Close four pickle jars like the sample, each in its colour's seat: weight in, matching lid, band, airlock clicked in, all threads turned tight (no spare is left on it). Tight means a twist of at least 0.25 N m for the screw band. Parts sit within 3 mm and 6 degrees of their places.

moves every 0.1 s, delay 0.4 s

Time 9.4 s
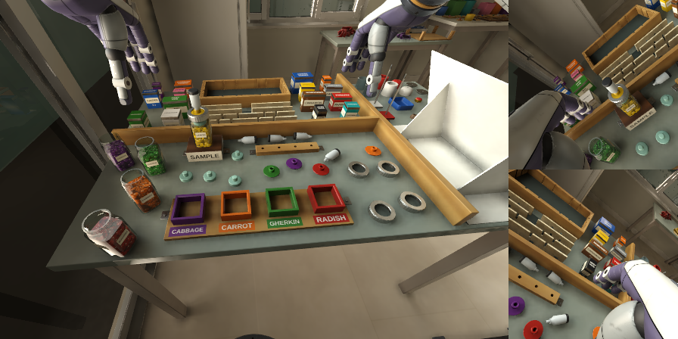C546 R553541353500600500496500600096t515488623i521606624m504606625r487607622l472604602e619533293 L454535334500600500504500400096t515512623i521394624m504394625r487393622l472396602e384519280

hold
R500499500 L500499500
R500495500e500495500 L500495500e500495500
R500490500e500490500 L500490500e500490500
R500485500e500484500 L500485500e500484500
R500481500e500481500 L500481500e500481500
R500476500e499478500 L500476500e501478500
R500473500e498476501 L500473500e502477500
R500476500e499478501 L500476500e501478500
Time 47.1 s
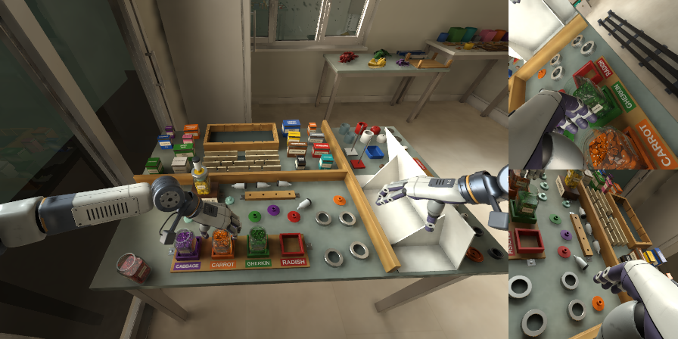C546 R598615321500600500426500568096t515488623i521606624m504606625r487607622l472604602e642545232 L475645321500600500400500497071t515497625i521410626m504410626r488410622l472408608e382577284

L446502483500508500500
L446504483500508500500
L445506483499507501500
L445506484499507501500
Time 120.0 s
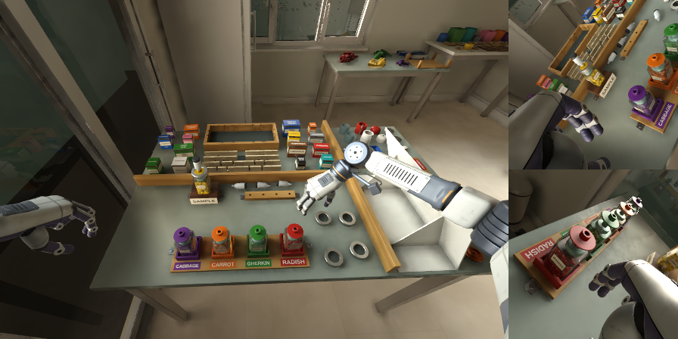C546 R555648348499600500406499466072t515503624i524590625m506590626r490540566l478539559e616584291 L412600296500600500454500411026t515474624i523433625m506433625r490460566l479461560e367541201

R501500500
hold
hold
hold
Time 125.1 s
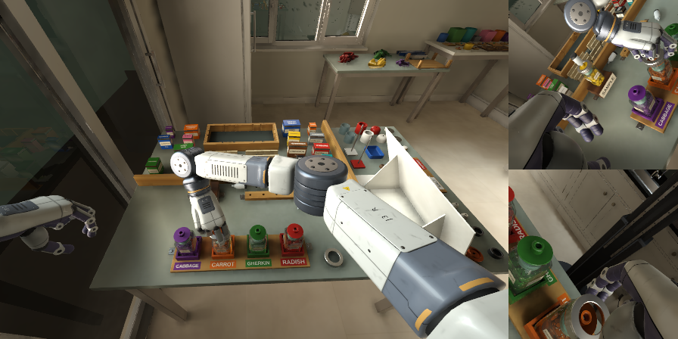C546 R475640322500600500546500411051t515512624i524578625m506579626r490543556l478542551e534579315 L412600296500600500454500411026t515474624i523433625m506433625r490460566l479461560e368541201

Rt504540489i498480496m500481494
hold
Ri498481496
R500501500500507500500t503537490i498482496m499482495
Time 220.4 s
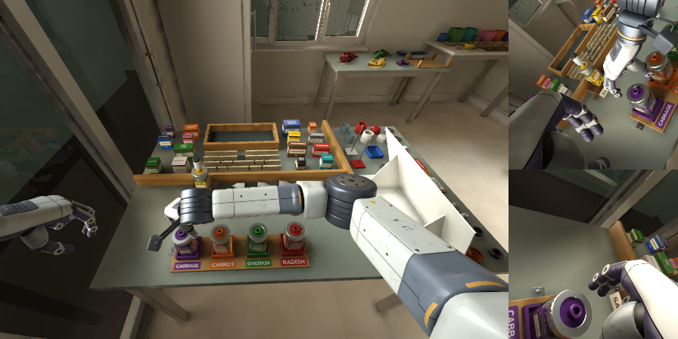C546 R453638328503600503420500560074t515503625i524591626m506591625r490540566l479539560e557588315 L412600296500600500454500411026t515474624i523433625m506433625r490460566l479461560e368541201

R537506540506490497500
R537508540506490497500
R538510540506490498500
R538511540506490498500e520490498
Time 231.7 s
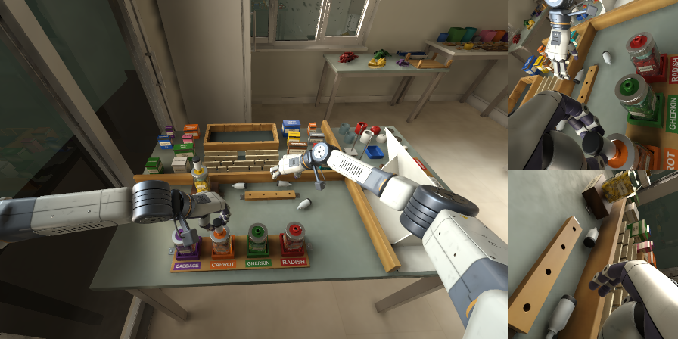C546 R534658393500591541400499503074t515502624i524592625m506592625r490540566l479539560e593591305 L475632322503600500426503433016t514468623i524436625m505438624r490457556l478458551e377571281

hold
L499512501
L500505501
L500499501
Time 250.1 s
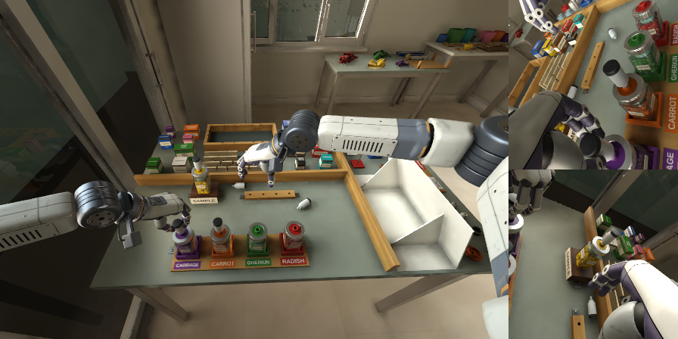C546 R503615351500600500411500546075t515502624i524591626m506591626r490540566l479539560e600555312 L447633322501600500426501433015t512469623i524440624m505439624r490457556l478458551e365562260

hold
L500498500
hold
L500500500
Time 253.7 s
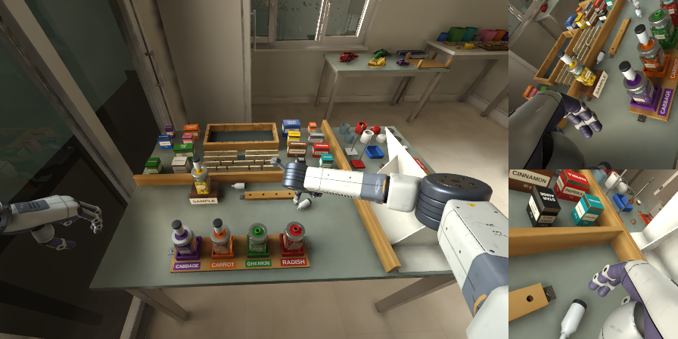C546 R550657366501600501580499560075t515502624i524591626m506591626r490540566l479539560e596584307 L404610303500600500439500421036t515479624i524428625m507427625r490460566l479461559e364554207

hold
R501514500
R501527500e493510499
R501533499e491512499
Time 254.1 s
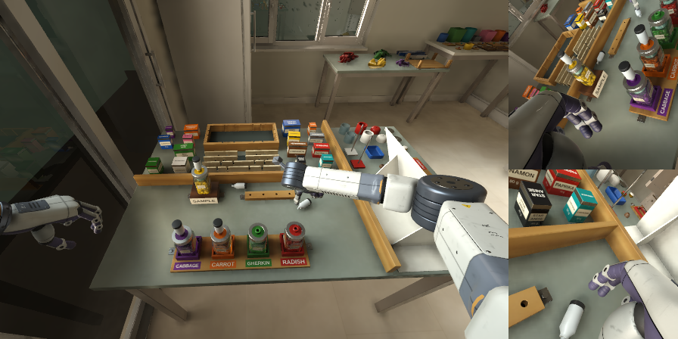C546 R551658366501600501582499557075t515502624i524591626m506591626r490540566l479539560e595584307 L404610303500600500439500421036t515479624i524428625m507427625r490460566l479461559e364554208

R499527500
R500518500
R500509500t500506500i500496500m500494500
R500503500t500512500i500490500m500488500
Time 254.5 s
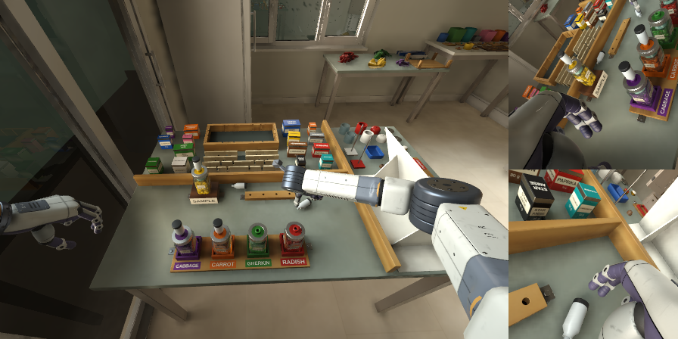C546 R551663366501600500582499557075t515502624i524591626m506591626r490540566l479539560e594587307 L404610303500600500439500421036t515479624i524428625m507427625r490460566l479461559e364554208

Ri500490500m500488500
R500501500t500505500i500490500m500493500
Rt500503500i500501500m500499499
Rt501508500i499501500m500498499r500501498l500500498
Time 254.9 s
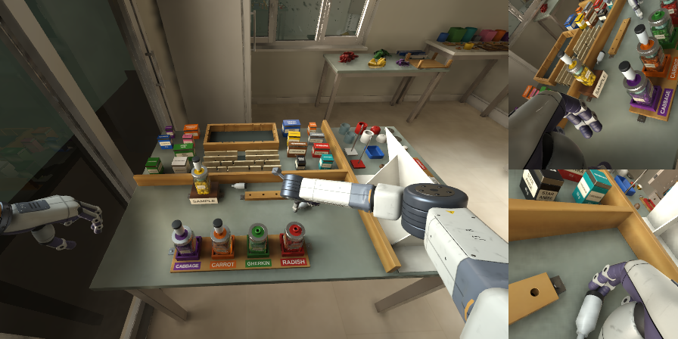C546 R551671366501600501582499557073t515503624i524591626m506590626r490540566l479539560e591590306 L404610303500600500439500421036t515479624i524428625m507427625r490460566l479461559e364554208

Rt501514500i499499500m500496499r500500497
R500500500i499496499r500500497l501500497
Rt500512499i500495499m500493499r500500497
Rr500500497l501501498
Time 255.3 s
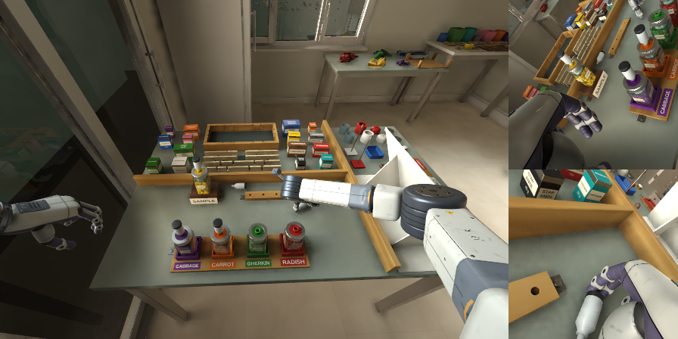C546 R551671366501600501582498557062t515506624i524583626m506583626r490540566l479539560e591590306 L404610303500600500439500421036t515479624i524428625m507427625r490460566l479461559e364554208

Ri500495500r500500497l500500498
R501498500501499500500r500500497l500500498 L502500501t500505500i500495500m500495500
R503486494502493499500 L512498507498499497500
R507471487503484498500r500501497l500501498 L525496514495498495500
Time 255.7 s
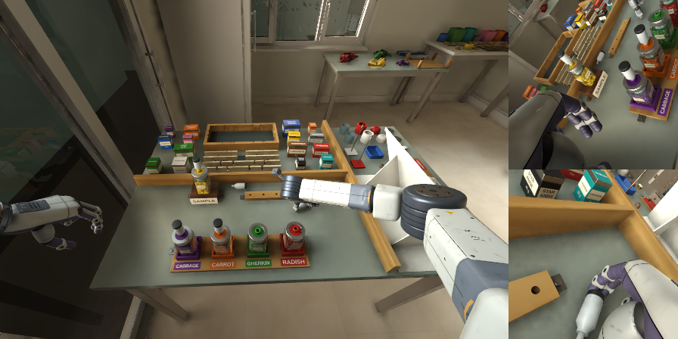C546 R551671366501600501582499557061t515509625i523585625m506584625r490540563l479539557e591590307 L404610303500600500439500421036t515479624i524428625m507427625r490460566l479461559e364554208

R512459479505474496500e547470485 L537494520493497492500
R515454472506466496500e555465476 L545493524492496491500
R515452467507462496500r499501499l500501498e558463466 L548492525492495490500
R513451465508461497500e558463456 L549492525492495490500
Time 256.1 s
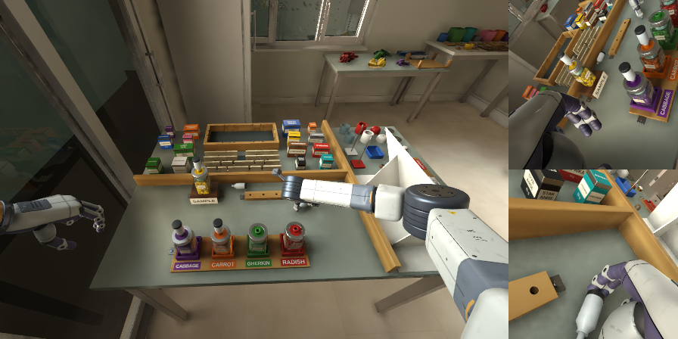C546 R551670366502600502580498560061t515509624i524585625m506584625r490540559l479540554e593589306 L406610304501600499440500420043t515482624i524424625m507424625r490460566l479461559e364554209

R510451465508461499500e555464447 L548493525492496489500
R507450466508461500500r500501499e550467438 L547493525492496489500
R503449467508461501500e543470432 L547493525492496489500
R497449469508461502500e534472432 L547493525493495489500
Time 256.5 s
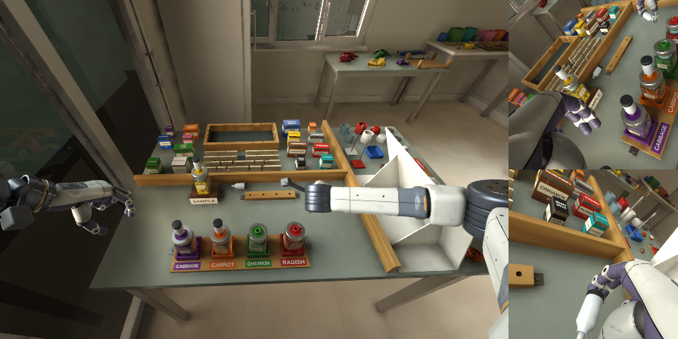C546 R557652356504599512547488587061t515509624i524585625m506584625r490541557l479541552e614576297 L423608312514598489444498417046t515484624i524423625m507422625r490460566l479461559e360554228

R487450475507461504500 L548493525493495489500
R478452484507461505500 L547494524493495489500
R474464498506467505500 L538496521494496491500
R474475508505473505500 L530497518495497492500
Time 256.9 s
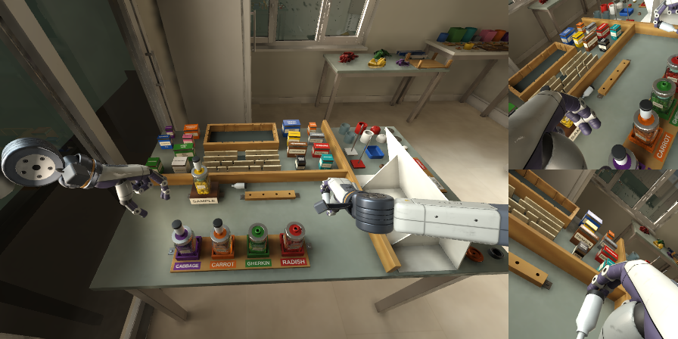C546 R560631343496597524496476597061t515509624i524585625m506584625r490542556l478541551e634563274 L442604322529593479448497415046t515484624i524423625m507422625r490460566l479461559e362555249

R474483514503478505500 L525497515496498493500
R477486513502481504500 L523497512497498494500
R483489511502485503500e491479524 L519497509498498496500e509500516
R489493510502489502500e492482520 L514498507499498497500e506498512
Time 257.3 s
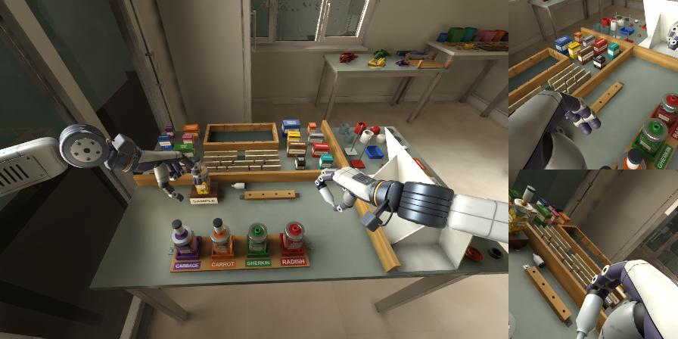C546 R552613336479594527450466580061t515509624i524585625m506584625r490542556l478541551e640556258 L461601332544586472453495412046t515484624i524423625m507422625r490460566l479461559e368556268

R491496510501491502500e493489517 L511498506499498497500
R491497510501491502500e494501514 L511498505498499497500
R490496511501491502500e495508513 L511499506498499497500
R490497510501490502500e496515511 L512500506498499497500
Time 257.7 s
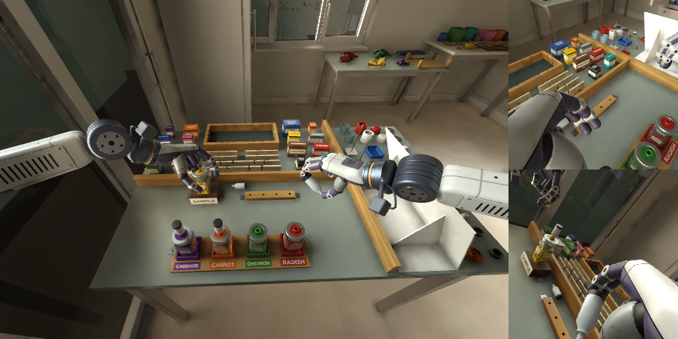C546 R542607340467592522433460562061t515509624i524585625m506584625r490542556l478541551e638550266 L471600336551580469455495411046t515484624i524423625m507422625r490460566l479461559e372557276

R490495509501490502500 L512498507499499497500
R489496510501489502500 L516498508498498496500
R486494515501486503500 L529495514496497493500
R484495518501485504500 L541495521495496490500e525506529
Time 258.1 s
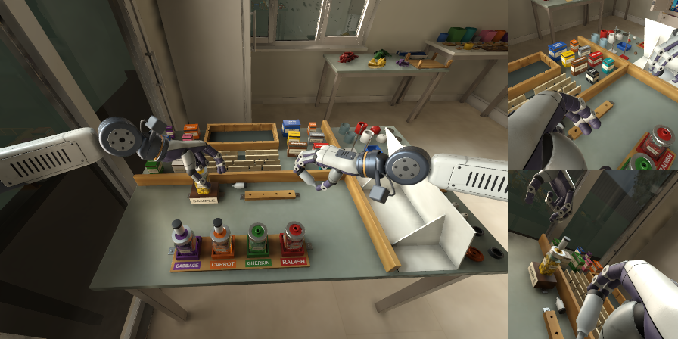C546 R539605344462590520427458553061t515509624i524585625m506584625r490542556l478541551e635549272 L476599339555578468456494410046t515484624i524423625m507422625r490460566l479461559e375557280

R490497513501490503500e489515517 L548495526494496488500e530507532
R496499506 L548495526494495488500
L547495523495495488500
L543493519496496489500
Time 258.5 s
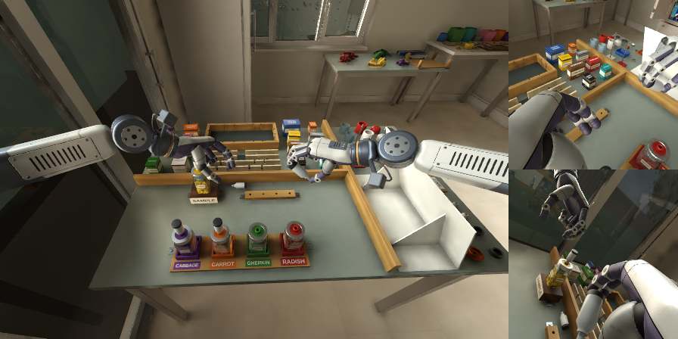C546 R534603349457589514420455540061t515509624i524585625m506584625r490542556l478541551e632555279 L483597343560573467458494409046t515484624i524423625m507422625r490460566l479461559e379558286

L535495516496497491500
R500500500 L524497513497497493500
L512499508
hold
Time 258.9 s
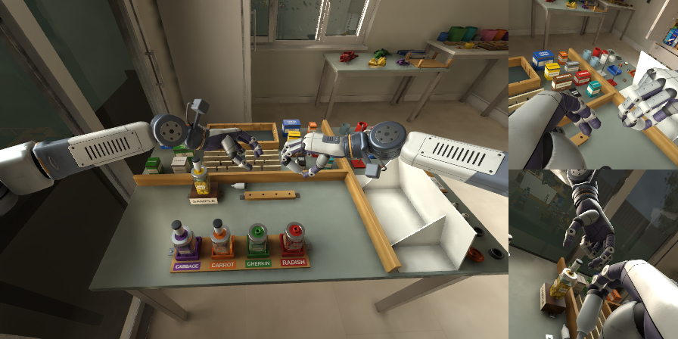C546 R531603351453588511418452532061t515509624i524585625m506584625r490542556l478541551e629559282 L503595352573559466463493408046t515484624i524423625m507422625r490460566l479461559e391562297

hold
hold
hold
hold
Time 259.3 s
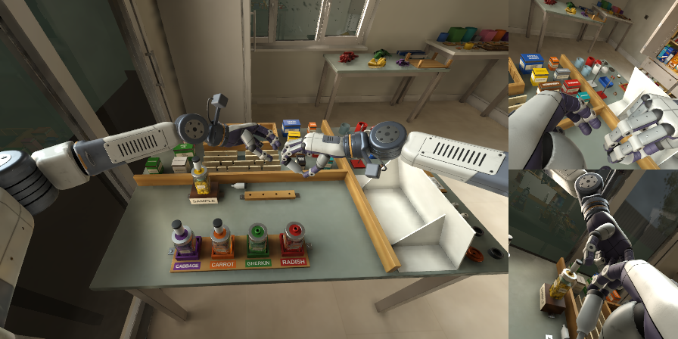C546 R531602351453588511418452533061t515509624i524585625m506584625r490542556l478541551e629559282 L514594358580550466465492407046t515484624i524423625m507422625r490460566l479461559e400567303

hold
L500501501
Rt499511499r500501500
hold
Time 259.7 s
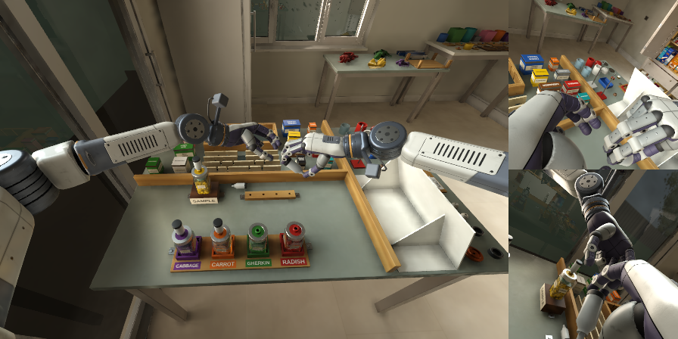C546 R531602351453588511418452532061t515509624i524585625m506584625r490542556l478541551e629559283 L514593358580550466465493406046t515484624i524423625m507422625r490460566l479461559e400566303

hold
L508505496500500499500e503498502
L516511492
L523515489
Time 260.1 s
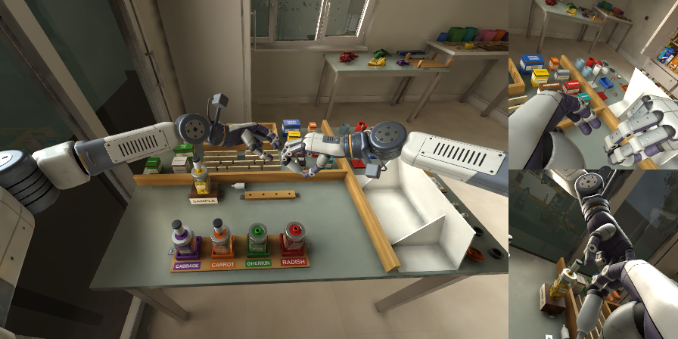C546 R531602351453588511418452533061t515509624i524585625m506584625r490542556l478541551e629559283 L514594358580550466465493406046t515484624i524423625m507422625r490460566l479461559e400567303

L524515489t500494500i500505500m500506500
L522513491500500499500t500488500i500511500m500512500
L517510493i500511500m500512500
L508506496t500490500i500511500m500512500
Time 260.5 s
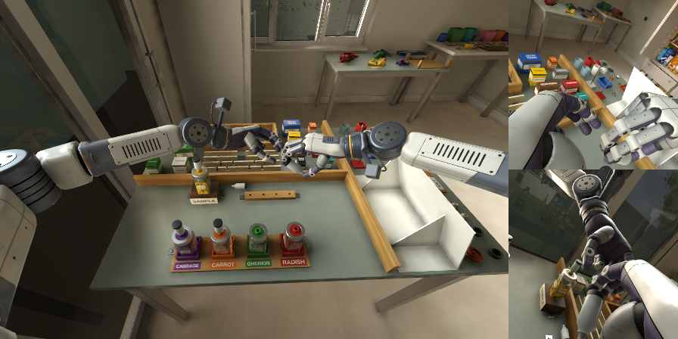C546 R531603351453588511418452533061t514509624i524584625m506584625r490543556l478541551e630559283 L517596357580549467465493406046t515484624i524423625m507422625r490460566l479461559e401567304

Lt500491500i500509500m500505500
Rt501512500i500496500 Li500504500m500505500
L500500500t501499499i499501499m499502498
Lt502493497i499504498m499505497r500500497l500499498
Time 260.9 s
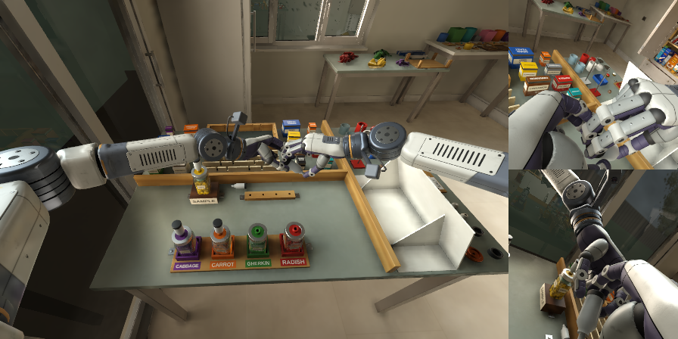C546 R531603351453588511418452533061t514509624i524584625m506584625r490543556l478541551e629559283 L525601353581549466465493407027t515474624i524432625m507433625r490460566l479461559e406567307

Lt502486495i498507497m499508496l501500497
Lr500500497l501499497
Lt501485496i499508498r500500497l501499498
Lm500507498r500500497l501500498
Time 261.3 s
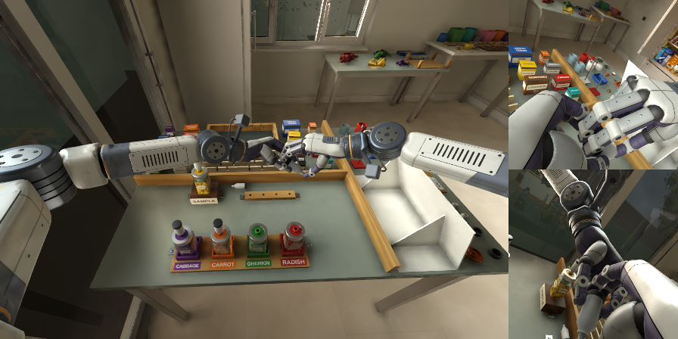C546 R531603351453588511418452533061t514509624i524584625m506584625r490543556l478541551e630559283 L526602353581549467465493406019t514471625i524436626m507437626r490460566l479461559e407567307

Lr500500497l500500498
Lt501491498i499505499m500504499r500500497l500500498
L500499499l500500498
Lr500499497l500499498
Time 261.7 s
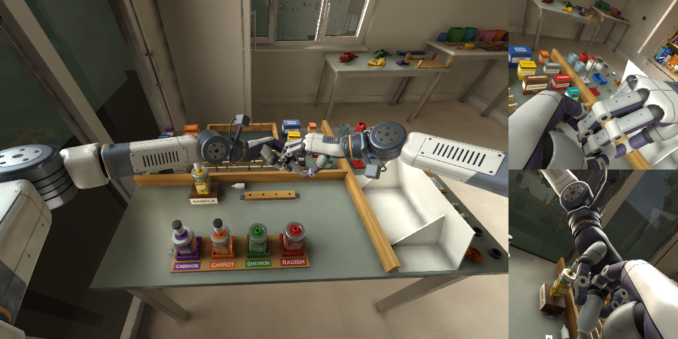C546 R531603351453588511418452533061t514509624i524585625m506584625r490543556l478541551e629559283 L526602353581549466465493407017t515470624i524437625m506439624r490460562l479460556e407567307

Ll500499498
L500500500
Li499506498m500505498r499499499l500499499
hold
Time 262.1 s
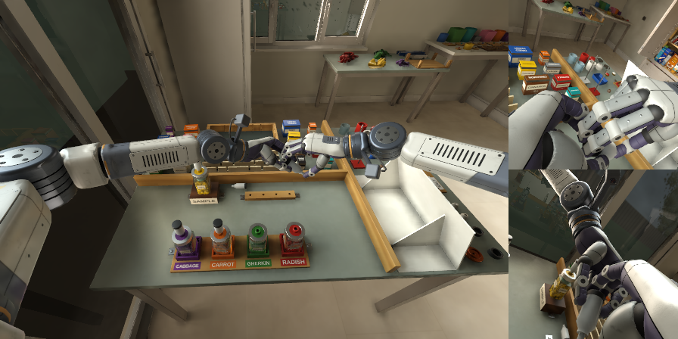C546 R531603351453588511418452533061t514509624i524585625m506584625r490543556l478541551e629559283 L526602353581549467465493406018t515470624i524437625m506439625r490460559l479460554e407566307

Rt501506500i500498500m500496499
R501499500t500499500i500499500m500499500 Lr500498499
Rt500498500i500502500m500502500
Rt500496500i500504500m500504500
R504493499t500494500i500507500m500507500r500499502l500499501
R509482498t500495500i500505500r500498504l501497503
R518473498499500495500t500498500m500503500r500499503l501498505
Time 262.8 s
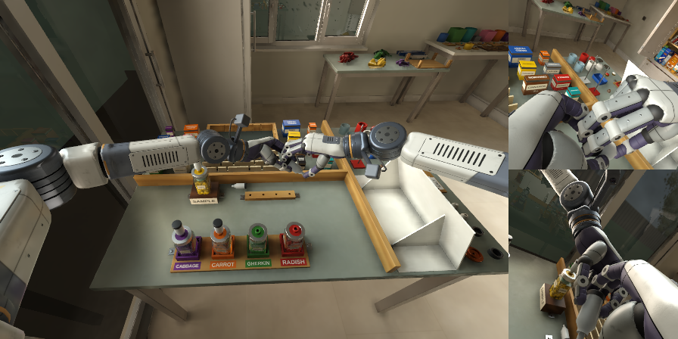C546 R531602351453588511418452533063t515507624i524585625m506585625r490543556l478541551e630559283 L526601353581549466465493407018t515470624i524437625m506439625r490458556l478458551e407566307

R526472498496502487500r500499506l500499503
R534477500494505479500r500499505l500500502 L497503496501504504500
R542486504492507473500r500499505l500501503 L493508490505510511500
R542494507492507473500r500500502 L488514483509516517500
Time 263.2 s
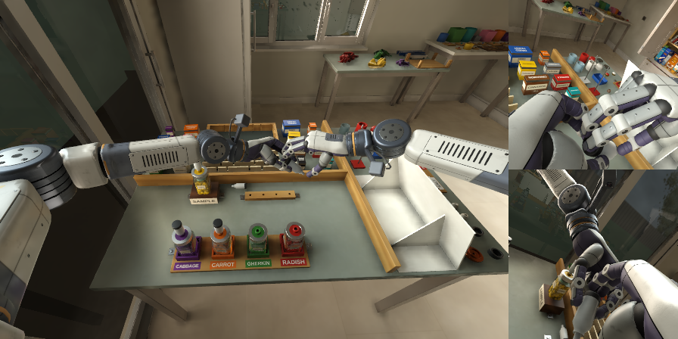C546 R533599351453588511418452533074t515502625i524591625m506591625r490542558l478540552e631558281 L526601353581549466465493406018t515471624i524437625m506439625r490457556l478458551e407566307

R535498507493506478500r500500502l500500503e495479505 L485517477514520521500e498485502
R524499505495504485500 L483521473517523523500t500489497e499480502
L483521472519524523500t500488496i499506498
L483522470521524522500t501486496i499507498m500506498
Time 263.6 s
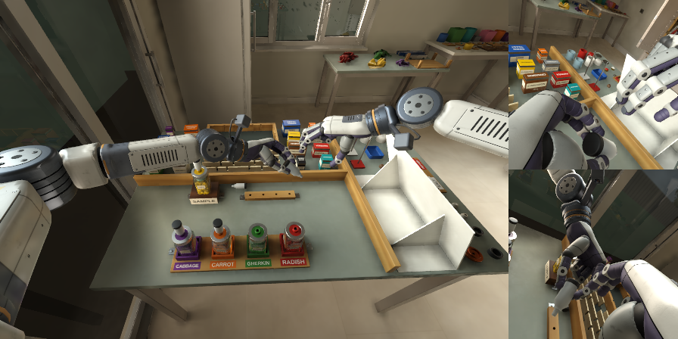C546 R547591351477597506411477540075t515502624i524592625m506592625r490540564l478539556e632548278 L525603351575555463460493409018t515471624i524437625m506439625r490457556l478458551e406567307

R500501499 L483522469523524519500t501489497i499506498m500505498
L482523469524524517500t501491497m500504498
L482523469524523515500t501489497m500505498
L484520473522520512500t501487496i498507498m500506498
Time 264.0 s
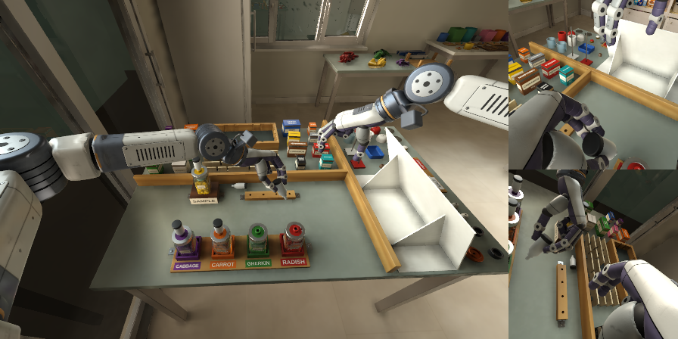C546 R558590353500600500411500546075t515502624i524592625m506592625r490540566l478539559e631541279 L517612340542582461436496423017t514470624i524437625m506439625r490457556l478458551e406560307

L487516479518516508500t501488497i499506498m500505498
L492510487511511505500t501490498i499505499m500504499e497498499
L496505493505505502500e498497499
hold
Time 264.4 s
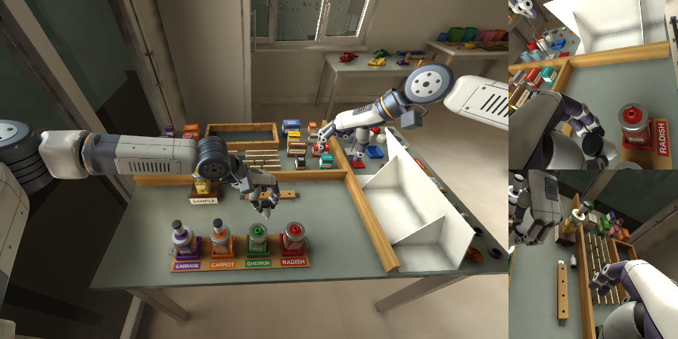C546 R558590353500600500411500546075t515502624i524592625m506592625r490540566l478539559e630542279 L508622329510598483415499447018t514471624i524437625m506439625r490457556l478458551e405554307

hold
hold
L500503501500500500500
L499507502
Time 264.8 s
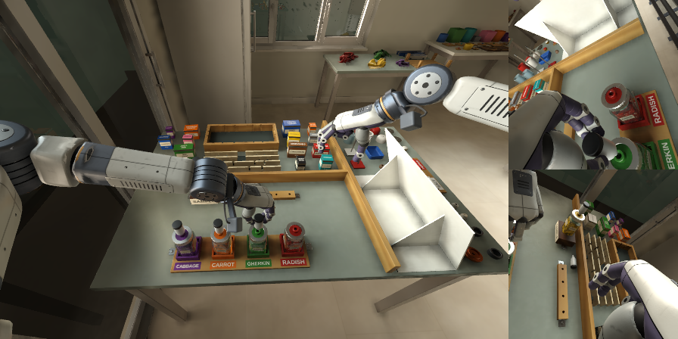C546 R558590353500600500411500546075t515502624i524592625m506592625r490540566l478539559e631542279 L504627323500600500407500462018t514470624i524437625m506438625r490457556l478458551e403554306

L499511502
L500511501
L500508500
hold
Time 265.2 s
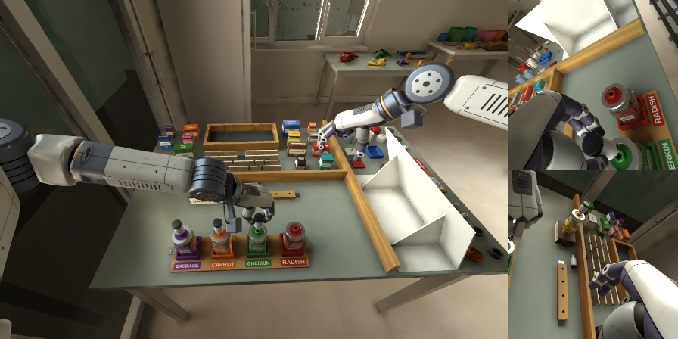C546 R558590353500600500411500546075t515502624i524592625m506592625r490540566l478539559e630542279 L504627323500600500408500462018t514470624i524437625m506438626r490457556l478458551e403553306

hold
hold
L500504500t502483495i498510497m500508497r500500501
L500508501t503474490i498514495m500513494
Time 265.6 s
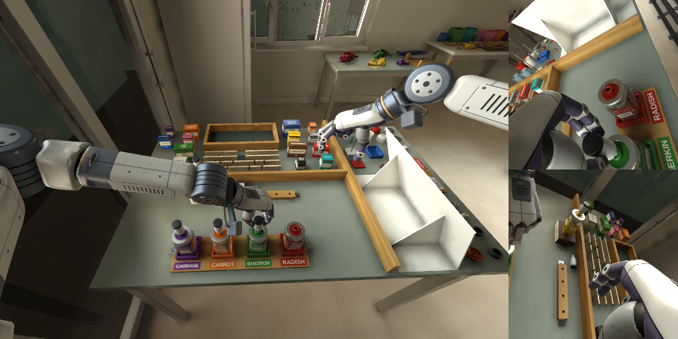C546 R558590353500600500411500546075t515502624i524592625m506592625r490540566l478539559e631541279 L504631324500600500407500462018t514470624i524437625m506438626r490457556l478458551e403556306

L500511500i498515495
L500511500t504472489i498516495m499514494r500500499
L500514499t504468487i497518494m499515494
L500516500t505465484i496519493m499517492
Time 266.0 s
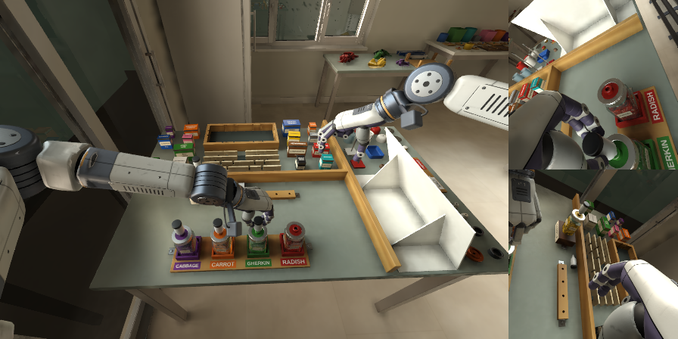C546 R558590353500600500411500546075t515502624i524592625m506592625r490540566l478539559e631542279 L504631324500600500408500462017t514470624i524437625m506438626r490457556l478458551e403557306

L499516500t506461481i496520492m499519490
L499515500499500501500
L499509499
L499502498
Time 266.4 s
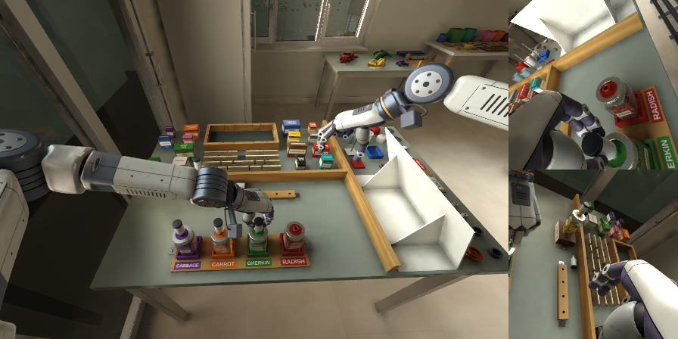C546 R558590353500600500411500546075t515502624i524592625m506592625r490540566l478539559e631542280 L505633325501600501408501462016t514470624i524439625m506440625r490457556l478458551e404559307

L500497499
L500493499
L500493499t505464484i496518493m496518491
Lt504471489i497514495m496515493l500500499
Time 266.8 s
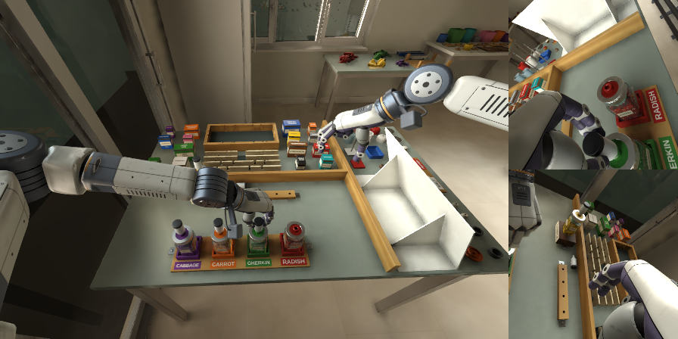C546 R558590353500600500411500546075t515502624i524592625m506592625r490540566l478539559e631542280 L504633325501600502408502462016t515470624i524439625m510440625r490457556l478458551e404559307

Lt504474491i498513496m496513494
hold
Lt503475491
Lt503477492i497513495m499511495
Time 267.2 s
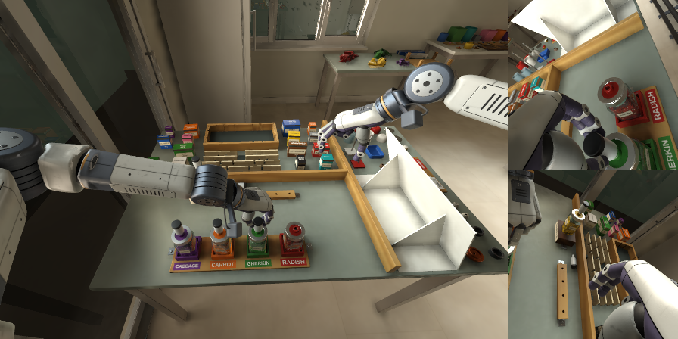C546 R558590353500600500411500546075t515502624i524592625m506592625r490540566l478539559e630541279 L504631324500600500408500462016t514470624i524439625m509439625r490457556l478458551e403557306

hold
L500497499
hold
Lt503475491i497514495m500511495
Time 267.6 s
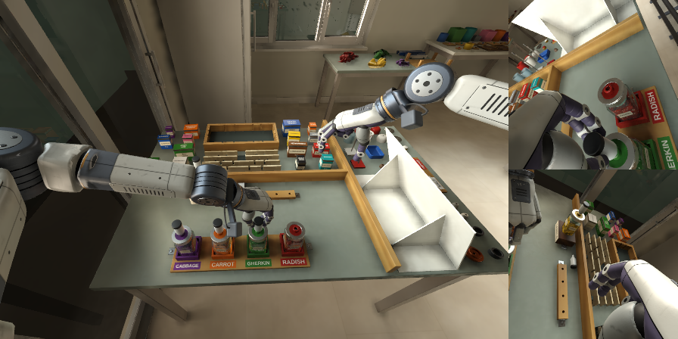C546 R558590353500600500411500546075t515502624i524592625m506592625r490540566l478539559e630541279 L504631324500600500408501462016t515470624i525438626m506440625r490457556l478458550e403557306

hold
hold
L500501500
L500503500t501480493i498511496m500508496
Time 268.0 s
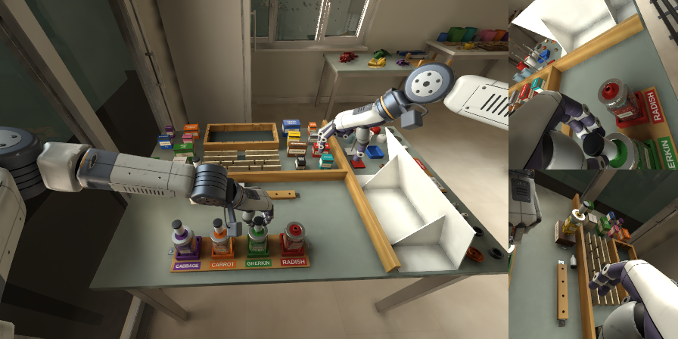C546 R558590353500600500411500546075t515502624i524592625m506592625r490540566l478539559e631542279 L504631324500600500408500462016t515470624i524438626m505441625r490457556l478458550e403557306

L500504500t500493498i499504499m500503499e501498501
Lt500501500i500499500m500499500e502498501
L500500500t500503500i500497500m500497500
Lt500504500i500495500m500495500
L500500499t501509500i500490500m500487500r500502504l501502502
Li500492500m500490500r500501504l501502505
